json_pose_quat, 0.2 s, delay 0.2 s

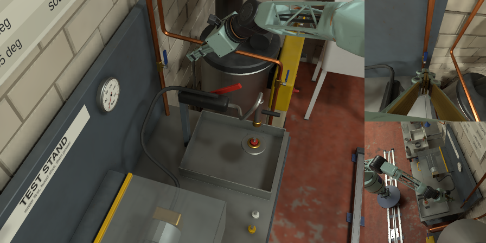R 1035 -637 429, 68 -14 -72, -19 -98 0, 0. Camera 662 314 1337, 26 -56 -79, -94 -34 -7
{"arm": {"position": [1.035, -0.637, 0.429], "rotation": [0.037, 0.923, -0.090, 0.372], "gripper": 0.000}}

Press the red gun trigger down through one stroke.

{"arm": {"position": [0.954, -0.587, 0.455], "rotation": [0.021, 0.967, -0.088, 0.237]}}
